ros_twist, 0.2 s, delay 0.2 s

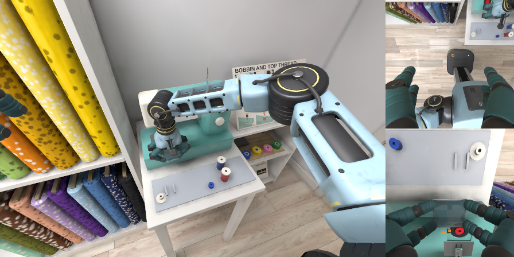R 511 -64 89, 1 0 -100, -2 100 0, 40, tips 19 -28 112, 19 28 113, -19 28 113, -19 -28 113. L 302 174 467, 0 0 -100, 0 -100 0, 112, tips 19 66 131, 19 -66 131, -19 -66 131, -19 66 131. Base. Head -18 42. Camera 132 -25 560, 71 -23 -67, -31 -95 0

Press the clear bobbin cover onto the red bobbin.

right_twist: {linear: {x: 0.074, y: 0.023, z: -0.032}, angular: {x: 0.00, y: 0.00, z: 0.00}}
right_gripper: {position: 0.025}
right_thumb: {thumb_x: 0.000, thumb_y: 0.000, thumb_z: 0.000}
right_index: {index_x: 0.000, index_y: 0.000, index_z: 0.000}
right_middle: {middle_x: 0.000, middle_y: 0.000, middle_z: 0.000}
right_ring: {ring_x: 0.000, ring_y: 0.000, ring_z: 0.000}
left_twist: {linear: {x: 0.000, y: 0.000, z: 0.000}, angular: {x: 0.00, y: 0.00, z: 0.00}}
left_gripper: {position: 0.112}
left_thumb: {thumb_x: 0.000, thumb_y: 0.000, thumb_z: 0.000}
left_index: {index_x: 0.000, index_y: 0.000, index_z: 0.000}
left_middle: {middle_x: 0.000, middle_y: 0.000, middle_z: 0.000}
left_ring: {ring_x: 0.000, ring_y: 0.000, ring_z: 0.000}
cmd_vel: {linear: {x: 0.000, y: 0.000}, angular: {z: 0.00}}
head: {pan: 0.00, tilt: 0.00}
